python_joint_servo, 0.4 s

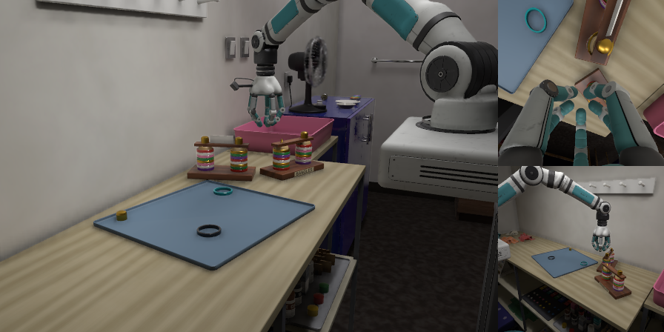R joints 31 47 71 0 62 81, 628 -336 195, 0 0 -100, -36 -93 1, 27, tips 0 -22 145, 19 -7 144, 12 17 144, -13 18 144, -19 -6 144. Torso joints 741. Base. Camera 36 965 443, 43 -86 -27, -89 -45 0
arm.servo_j([0.534, 0.812, 1.245, -0.006, 1.085, 1.411])
arm.gripper.move(0.027)
arm.move_thumb(0.000, -0.022, 0.145)
arm.move_index(0.019, -0.007, 0.144)
arm.move_middle(0.012, 0.017, 0.144)
arm.move_ring(-0.013, 0.018, 0.144)
arm.move_little(-0.019, -0.006, 0.144)
torso.move(0.741)
base.move(0.000, 0.000, 0.000)

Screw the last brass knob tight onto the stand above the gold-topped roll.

arm.servo_j([0.410, 0.787, 1.294, 0.001, 1.063, 1.230])
arm.gripper.move(0.036)
arm.move_thumb(0.000, -0.026, 0.146)
arm.move_index(0.025, -0.008, 0.147)
arm.move_middle(0.015, 0.021, 0.147)
arm.move_ring(-0.015, 0.021, 0.147)
arm.move_little(-0.024, -0.008, 0.147)
